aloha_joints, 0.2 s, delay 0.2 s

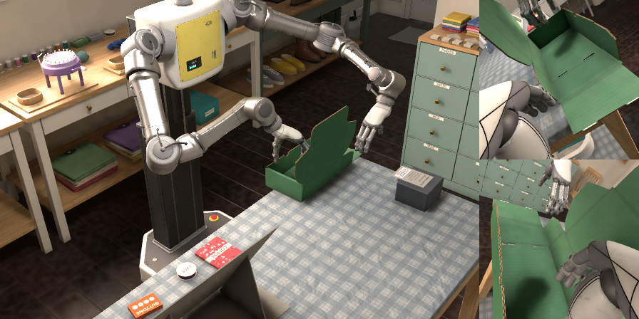R joints 41 34 -56 121 36 -75 31, 553 -21 985, 0 -3 -100, 67 74 -3, 74, tips 11 6 134, 25 96 136, 7 96 136, -11 97 131. L joints 48 54 -50 76 103 -70 -68, 659 328 927, -2 4 -100, -5 100 4, 104, tips 7 23 126, 25 -126 127, 6 -126 127, -12 -127 123. Torso joints 847. Base. Camera 1544 -1328 2059, -57 61 -55, 74 67 -4
[0.841, 0.938, -0.866, 1.324, 1.805, -1.222, -1.189, 1.00, 0.007, 0.023, 0.126, 0.025, -0.126, 0.127, 0.006, -0.126, 0.127, -0.012, -0.127, 0.123, 0.709, 0.601, -0.974, 2.108, 0.632, -1.302, 0.534, 0.71, 0.011, 0.006, 0.134, 0.025, 0.096, 0.136, 0.007, 0.096, 0.136, -0.011, 0.097, 0.131, 0.847, 0.000, 0.000, 0.000]

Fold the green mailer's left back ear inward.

[0.852, 0.873, -0.898, 1.345, 1.696, -1.122, -1.003, 1.00, 0.008, 0.023, 0.126, 0.025, -0.125, 0.127, 0.006, -0.126, 0.127, -0.012, -0.126, 0.123, 0.814, 0.631, -1.029, 1.939, 1.025, -1.078, -0.001, 0.71, 0.011, 0.006, 0.134, 0.024, 0.096, 0.136, 0.007, 0.096, 0.136, -0.011, 0.097, 0.131, 0.847, 0.000, 0.000, 0.000]
